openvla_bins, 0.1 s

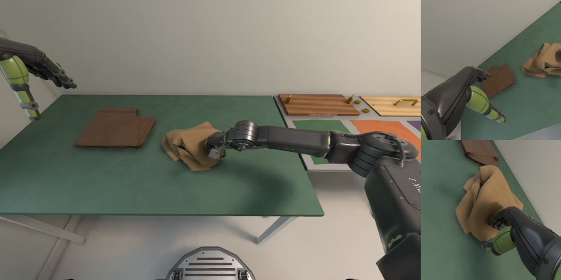R 21 62 644, 0 67 74, -64 -57 52, 43, tips 15 18 124, 21 76 125, 4 76 125, -12 77 122, -27 79 109. L -340 -93 348, 0 67 74, 0 74 -67, 96, tips 15 12 123, 21 -106 124, 4 -106 125, -13 -107 122, -28 -104 102. Base. Head 0 48. Camera 1312, 0 -67 -74

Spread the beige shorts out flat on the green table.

128 129 129 128 128 128 116 128 128 128 128 128 128 128 128 128 128 128 128 128 128 128 128 128 128 128 128 128 255 128 128 128 128 128 128 128 128 128 128 128 128 128 128 128 128 128 128 128 128
